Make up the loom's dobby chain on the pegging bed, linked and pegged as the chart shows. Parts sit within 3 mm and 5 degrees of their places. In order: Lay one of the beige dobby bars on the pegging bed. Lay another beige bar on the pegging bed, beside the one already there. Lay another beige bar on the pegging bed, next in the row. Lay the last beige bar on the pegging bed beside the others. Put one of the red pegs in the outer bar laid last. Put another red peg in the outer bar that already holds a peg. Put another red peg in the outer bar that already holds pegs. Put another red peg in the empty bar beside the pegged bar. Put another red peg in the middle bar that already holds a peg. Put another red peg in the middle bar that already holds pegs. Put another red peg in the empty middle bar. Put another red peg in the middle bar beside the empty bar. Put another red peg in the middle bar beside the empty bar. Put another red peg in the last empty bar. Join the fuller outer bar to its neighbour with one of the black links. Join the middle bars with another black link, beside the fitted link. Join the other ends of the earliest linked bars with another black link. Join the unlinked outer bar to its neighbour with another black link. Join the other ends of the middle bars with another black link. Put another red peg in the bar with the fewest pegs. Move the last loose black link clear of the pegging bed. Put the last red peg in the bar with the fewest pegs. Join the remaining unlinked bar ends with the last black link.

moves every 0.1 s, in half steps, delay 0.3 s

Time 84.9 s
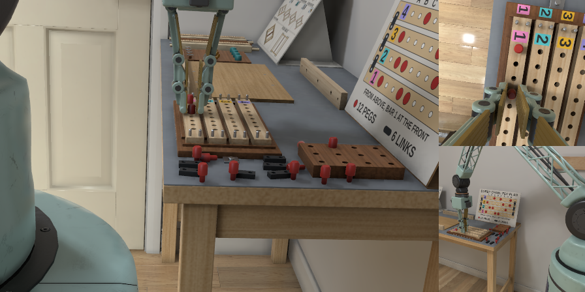C518 R492568521500600500600500509024e478393447

R500482500
R501466498
R506466477
R514482454
R521490429
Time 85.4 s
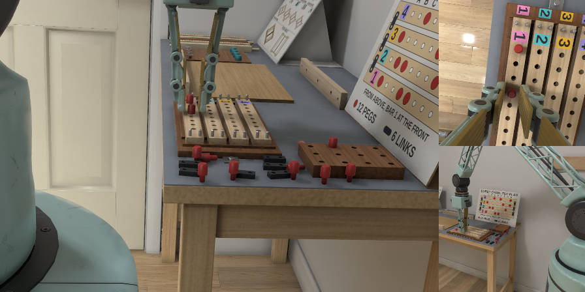C518 R492565520500600500600500509024e477390445

R523492414
R526496407
R526498407
R525500407
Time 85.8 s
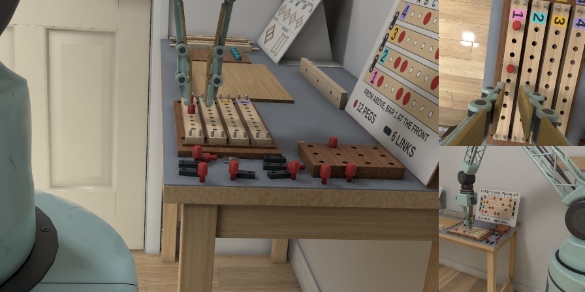C518 R496562506500600501600500509024e480382437

R526500409
R526500409
R526500409
R526500409
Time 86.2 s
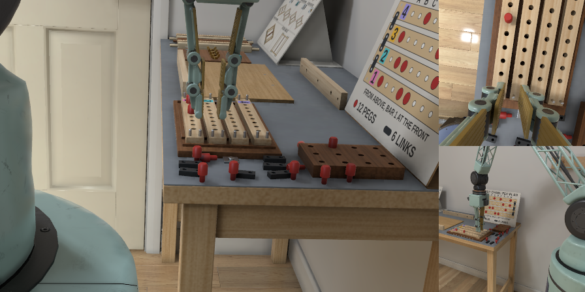C518 R502562486500600502600500509024e485375428

R525502412
R520502424
R515504442
R508504469
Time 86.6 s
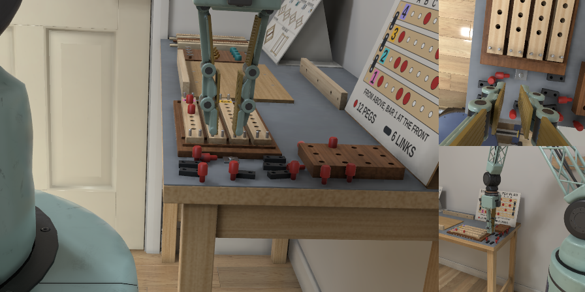C518 R507562466500600502600500509024e490370419

R504502491
hold
hold
R500526500
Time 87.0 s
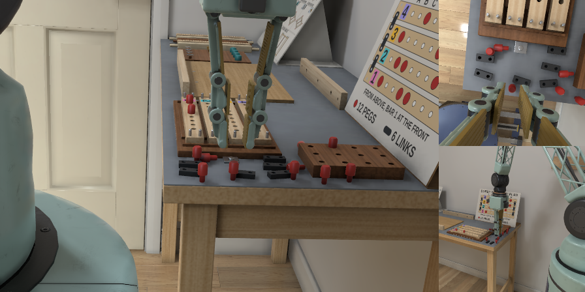C518 R509562458500600501600500509024e492368416

R502548499
R502546499
R499526498
R500512500
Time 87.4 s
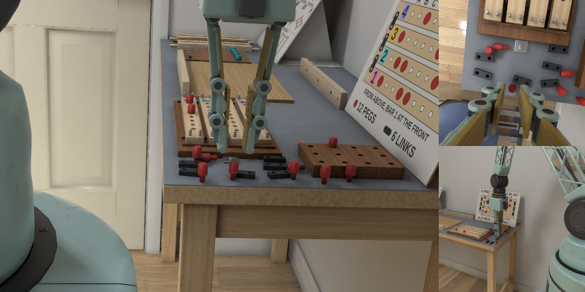C518 R510568458500600500600500509024e494372421

R500508500
hold
R500502500
hold
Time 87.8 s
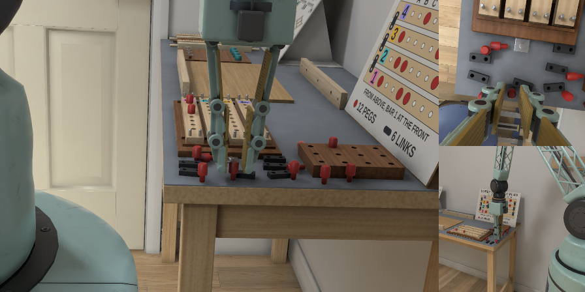C518 R510572458500600500600500509024e495375424

hold
R500500500500500500476
hold
hold
hold
